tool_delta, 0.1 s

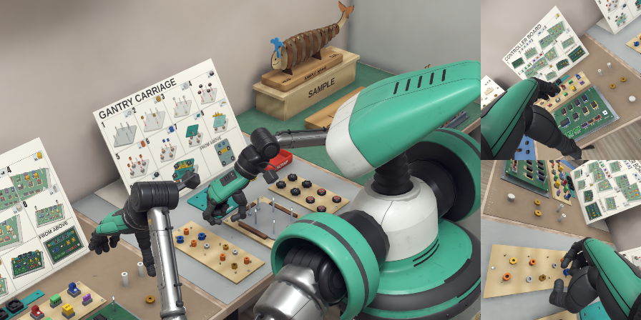R -48 1147 1533, 1 100 -1, -96 1 -28, 11, tips 17 27 106, 18 64 107, 7 44 74, -10 41 66, -21 39 59. L -216 949 1169, 0 100 0, 73 0 -68, 96, tips 15 12 123, 21 -106 124, 4 -106 125, -13 -107 122, -28 -104 102. Base. Camera 2065, -1 53 85, 100 1 0

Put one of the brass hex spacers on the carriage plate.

R501504515500499499499t500501500i500501500m499500500r500499500l500500501 L500500500 B500500500
